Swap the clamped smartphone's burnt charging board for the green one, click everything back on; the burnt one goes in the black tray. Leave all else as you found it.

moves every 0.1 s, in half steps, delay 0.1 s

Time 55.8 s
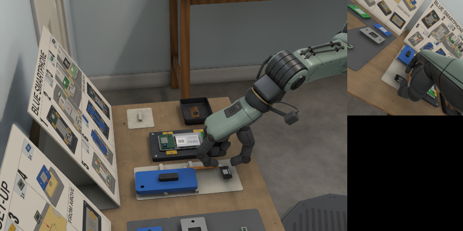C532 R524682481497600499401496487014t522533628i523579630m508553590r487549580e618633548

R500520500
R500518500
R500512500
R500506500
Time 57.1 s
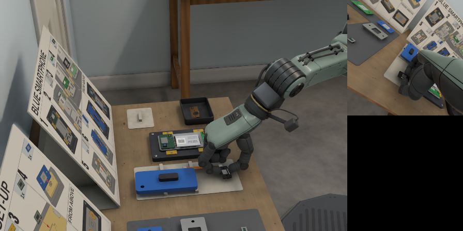C532 R524687481497600499401497485006t522538628i524574630m508553590r487549580e618633549

Rt500499500i500499500
Rt500501499i500498499m500500497r500500497
Ri500498498m500499496r500500496
Rt500504499i500496499
R500498500m500500496r500500497
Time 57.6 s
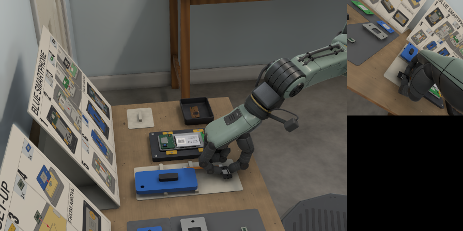C532 R524687481497600499401497485006t522538628i524573630m508553587r487549577e618633549

R500496500m500500496r500500497
R500492500i501496498m500500496r500500497
R500490500m500500496r500500497
R500488500m500500496r500501497
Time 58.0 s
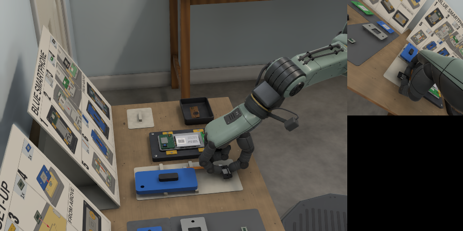C532 R524686481497600499401497485005t522538629i524572631m508552582r487549573e618633549

R500490500
R500494500m500501498r500501498
hold
hold
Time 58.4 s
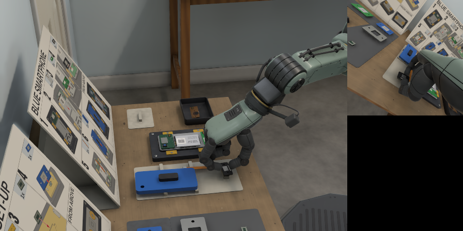C532 R524684481497600499401496485005t522538629i524572631m508553578r487550570e618633549

R498488501
R496478508
R492478525500502500500
R488486544500506500500
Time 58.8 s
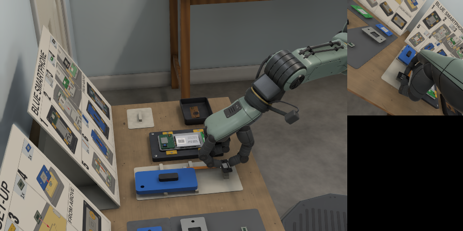C532 R524681481496600499401496485006t522538629i524572631m508553578r487550570e618633549

R479492565500508500500
R473498583500510500500
R474502590500510500500
R475502584500510500500
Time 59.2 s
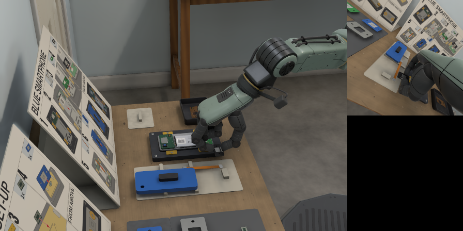C532 R520680495497600499401497491006t522538629i524572631m508553578r487550570e621633553

R480508566501508502500
R485512544501506502500
R493514522503504500500
R498512507
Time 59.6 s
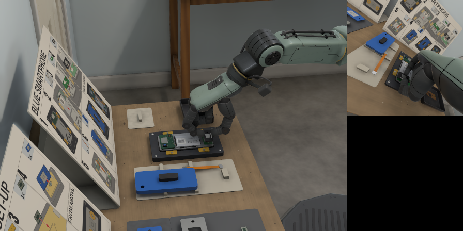C532 R515681510497600499400497496006t522538629i524572631m508553578r487550570e624634555

hold
hold
R500500500
hold
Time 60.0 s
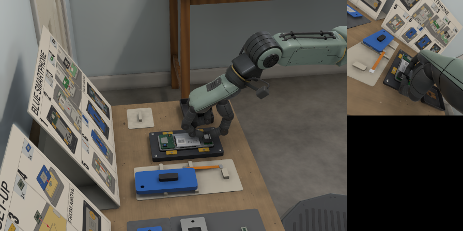C532 R515683511496600500400496497006t522538629i524572631m508553578r487550570e624634555

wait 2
R500502500
R500504500
R500506500
R500506500
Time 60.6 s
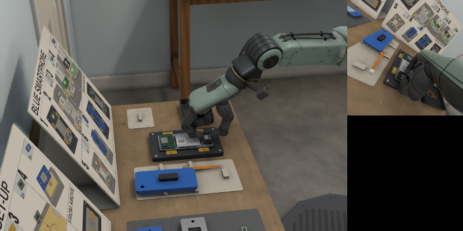C532 R515683511496600500400496497006t522538629i524572631m508553578r487550570e624634555

hold
hold
Rt501503499i500498499r500501500
Rt500501500i500499500r500501500
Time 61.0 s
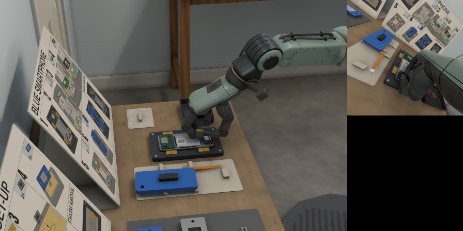C532 R515684511496600500400496497006t522538629i524572631m508553578r487550570e624634555

Rt500499500i500501500r500499500
Rr500499500
Rt500498500i500502500
hold
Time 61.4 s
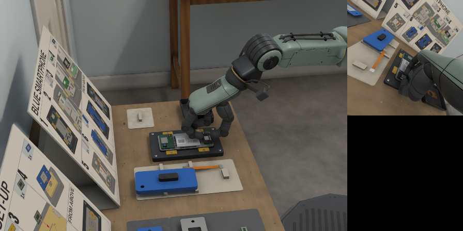C532 R515684511496600500400496497007t522537629i524573631m508553578r487550570e624634555

Rt500496501i500503500
Rt500497500i499504500m500500501r500500501
Rt500499500
hold
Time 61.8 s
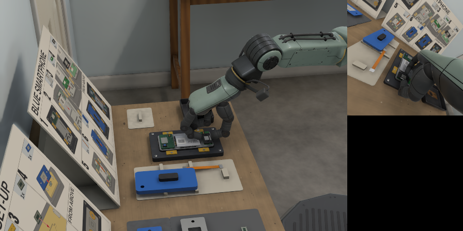C532 R515684511496600500400496497012t522533629i524577631m508553578r487550570e624634555

hold
R502492499
R506486500500498497500
R515488503499492490500m500499505r500499504
R525494502500488484500m500500507r500499506
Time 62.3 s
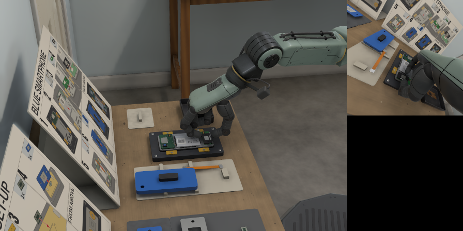C532 R516682511497600500400497496012t522534629i523578631m508553579r487550570e624634555

R525498502503490485500m500500507r500499507
R520498502502492487500m500500506r500500505
R511500501
R504500499500498497500
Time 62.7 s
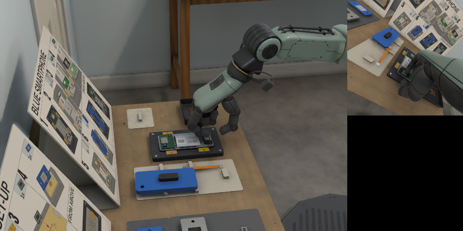C532 R521682512507600501401507489012t522534629i523578631m508553587r487548578e624634555

Rm500500501r500500501
hold
hold
R498504501
R500508500
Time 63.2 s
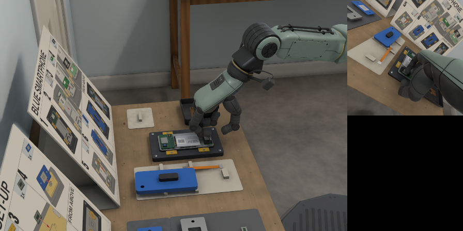C532 R522682511509600501401509488012t522534629i523578631m508552589r487549580e623634555

R500510500
R501512502
R501514502
R503518500
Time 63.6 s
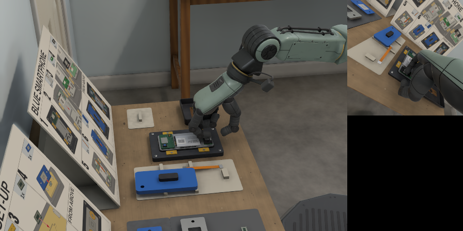C532 R521683511508600501401508488011t522534629i523577630m508552589r487549580e624634555

R503520500
R504522502i499503503
R506522500
Ri499505504
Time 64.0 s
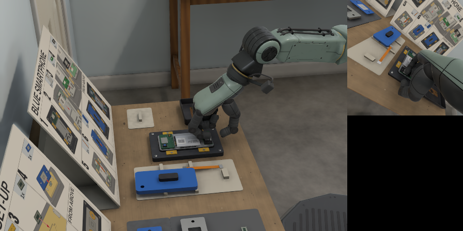C532 R521684511507600500401507488010t522534629i524575628m508552589r487549580e624634555

R506512500i498506505
R506504500
R504498502i498506505
R501494502
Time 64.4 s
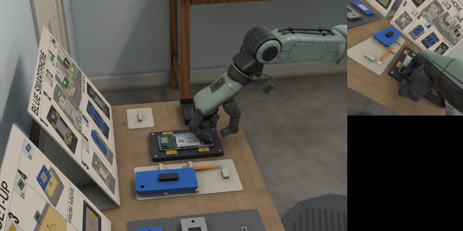C532 R521683511507600500401507488011t522534629i524577630m508552589r487549580e624634556

R500494500i499505503
hold
Ri500501500
hold
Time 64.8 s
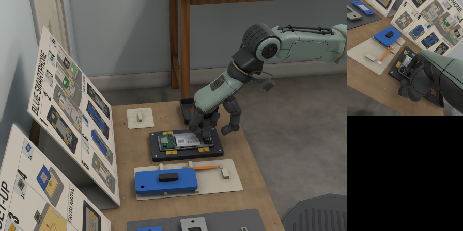C532 R522682511508600501401508488013t522534629i522581633m508552589r487549580e624634555

R500500500t501502500i501496499
R498492501t501500500i501496498
R500482500500502500500t500502499i501494497m500500498r500500498
R500484497500508500500t500503498i501495497m500500496r500500496
R499492493500514503500t499501500i500497500m500500501r500500501
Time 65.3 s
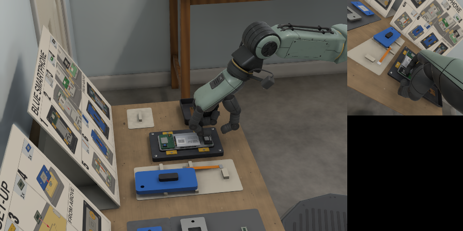C532 R522680512509600501401509489010t523535629i524577631m508552589r487549579e623634555

R497496487500522503500t500498500i500500501
R494498484501530504500t500500501i500498500m500500501r500500501
R494500481501534504500t500500501i500500499m500500501r500500501
R497500481501536504500t500499500i500499499
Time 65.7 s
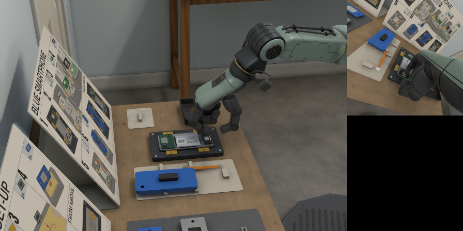C532 R521679509506600500400506505009t522536628i524575631m508552589r487549580e622633554

R499500483501536504500t500502499i500498499m500500499r500500499
R496500483501534504500t500501500i500500501m500501500r499500500
R496500483501534504500t500501500i500500501
R494500481501534504500t500501501i500502501m500500501r500500501
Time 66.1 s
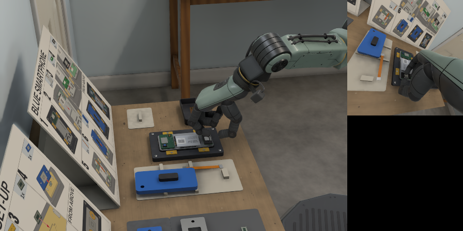C532 R520679505503600499405503532006t522537628i524573630m508552588r487549579e618633550

R494500481501534504500t500501500i500501500
R496500480501534504500
R497500481501534504500
R496500483501534504500
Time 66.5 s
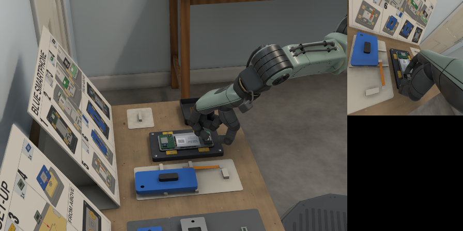C532 R519679501499600499417499556006t522538629i524575631m508552589r487549580e612632544

R496498483501534504500
R496500483501536504500
R497500481500536503500
R496500480500534503500
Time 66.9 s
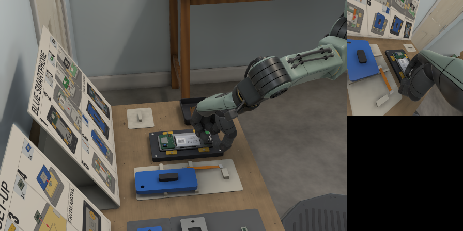C532 R518679497495600501436496576006t522538629i524575631m508552589r487549580e605629536

R494500481501534504500
R496500483501534504500
R496500483500534503500
R494500481500534503500
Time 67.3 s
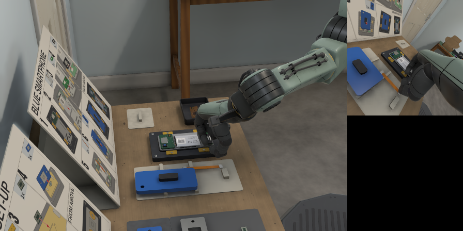C532 R517679493492600503459494591006t522538629i524575631m508552589r487549580e598625527

R494498481501534504500
R496500483503534503500
R497510484501530502500
R498518488500524503500
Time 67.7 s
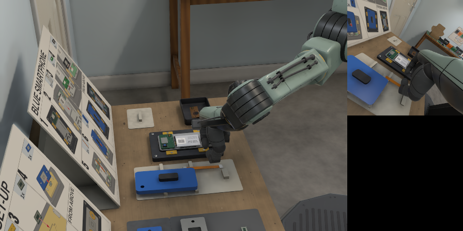C532 R515679489489599506484492598006t522538629i524575631m508552589r487549580e590619518

R498518494498514501500
R500514497
R500508500
hold
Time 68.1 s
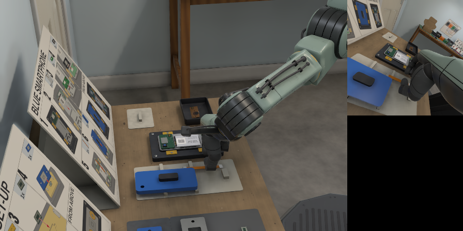C532 R515683487489599507496492600006t522538629i524575631m508552589r487549580e586614514

R500500500500500500500
hold
hold
R499500498500494500500
R497500497500488500500
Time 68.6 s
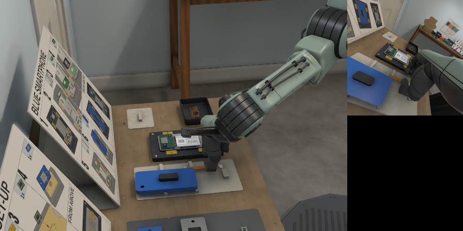C532 R515684487489599507496492600006t522538629i524575631m508552589r487549580e586614514

R499504496501484502500
R498510494501482502500
R499518496500486500500
R500520497
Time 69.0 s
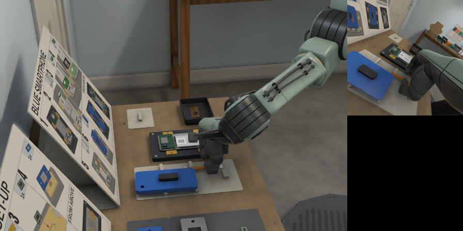C532 R514685486488599507484492598006t522538629i524575631m508552589r487549580e588616515

R500516500500498500500
R500510500
hold
hold
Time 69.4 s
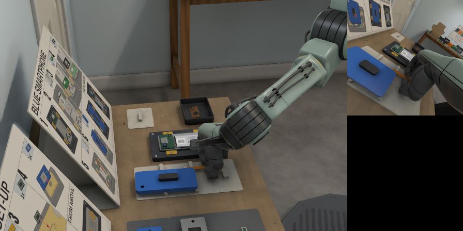C532 R514688486488599506482491598006t522538629i524575631m508552589r487549580e588616515

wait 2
Rt500503500i500497500
Rt500505500i500495500
hold
Rt500503500i501495500
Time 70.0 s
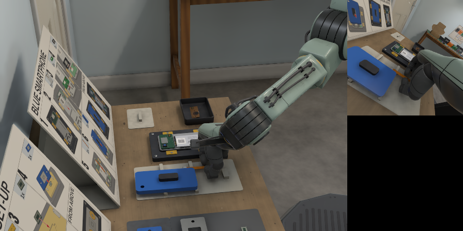C532 R515688486488599506482492598001t522541629i524571631m508552589r487549580e588616515

Rt500502500i501495500
Rt500503500i501495500
Rt500503500i500495500
Rt500499500i500499500
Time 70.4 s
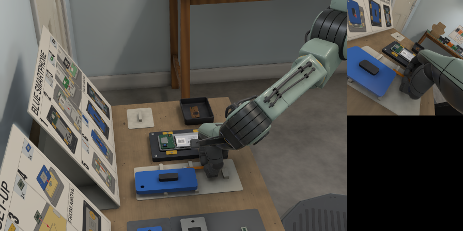C532 R515688486488599506482492598000t522544629i525566631m508552589r487549580e588616515

Rt500501498i500498498m500500499r500500499
Rt501503498i501497497m500500496r500500496
hold
R500498500t500503499i500497499m500500496r500500496
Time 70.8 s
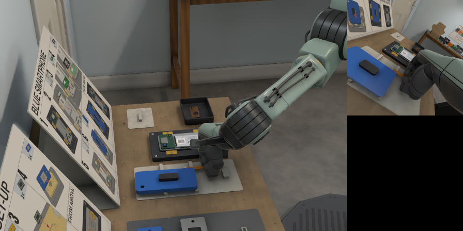C532 R515688486488599506482492598000t522544628i525565630m508552587r487549577e588616515

R500494500m500500496r500500497
R500490500m500500496r500500497
R500488500t500503499m500500496r500500497
R500490500i501496498m500500496r500501497
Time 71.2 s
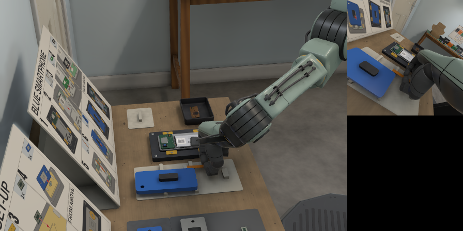C532 R515687486488599506482492598000t522545628i525565631m508553582r487549573e588617515

R500492500
hold
Rm500501499r500501498
hold
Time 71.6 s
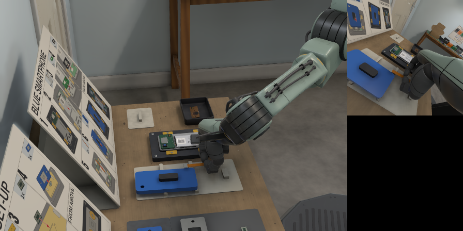C532 R515685486488599506482492598000t522545628i525564630m508553579r487550571e589617515

hold
R500488503
R498476507
R494474524499504498500
R487478543499506496500
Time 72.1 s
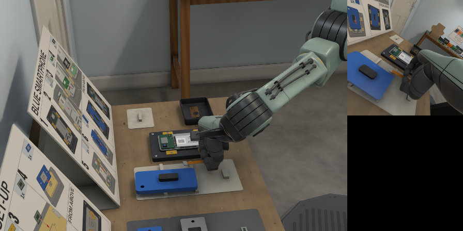C532 R514683487488599506482492598000t522545628i525564630m508554578r487550569e589617516

R476486568499508493500
R472496584499512490500
R471500590498514488500
R473502586498512491500
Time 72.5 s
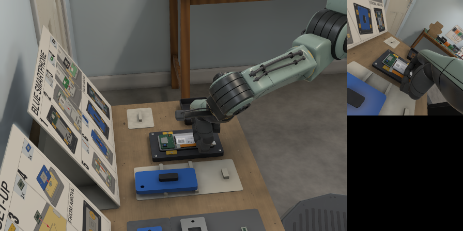C532 R510680500494600505488494599000t522545628i525564630m508554578r487550569e587619523

R479508568499508493500
R485514544500506494500
R491514521
R498510507
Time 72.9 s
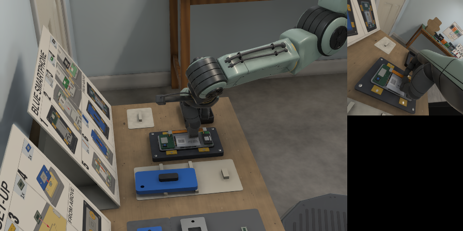C532 R506681515501600504495496600000t522545628i525564630m508554578r487550569e584620529

R501506502
hold
hold
hold
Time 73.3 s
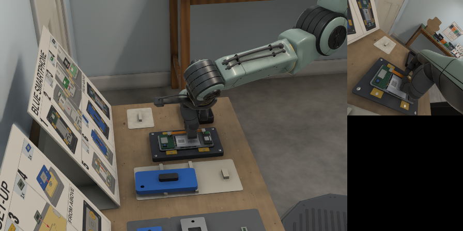C532 R506683516501600504495496600000t522545628i525564630m508554578r487550569e584620529

hold
R500502500500502500500
R500506500
R500506500498502501500
R500504500
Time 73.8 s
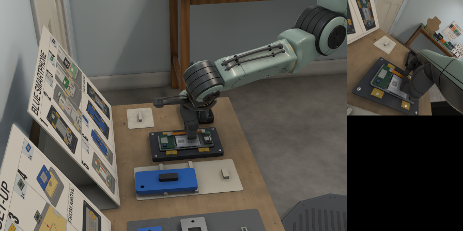C532 R506684516500600504496496600000t522545628i525564630m508554578r487550569e583620529

R500502500
hold
hold
Ri500498499m500500501r500500501
Rt500499500i499503500m500499505r500499504
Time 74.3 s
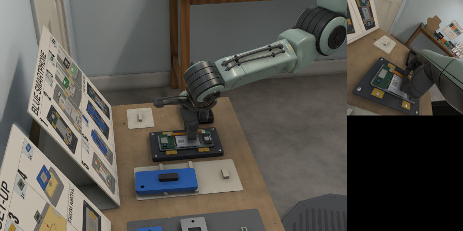C532 R506684516500600504497496600000t522545628i525564630m508554578r487550569e583620529

Rt501495500i499508500m500498509r500497508
Rt501493501i499510500m500500506r500498508
Rt500493501m499501505r500499506
Rt499497500m500500503
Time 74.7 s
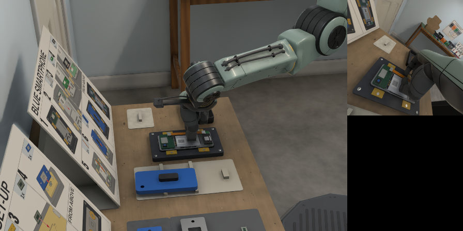C532 R506684516500600504497496600003t523540628i524573630m508552586r487548577e583620529

Rm500500503
Rm500500502
R500496500
R502488499
R501486492494496500500
